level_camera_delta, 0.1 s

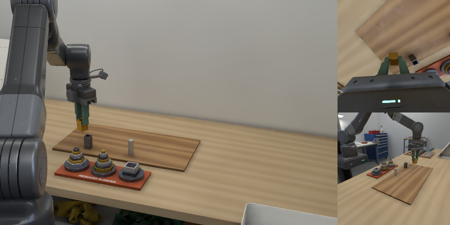R -276 595 1406, 0 100 0, 69 0 -72, 26. Base. Camera 1476, 1 37 93, 100 -3 0

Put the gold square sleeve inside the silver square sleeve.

R530472461500491500490 B500500500
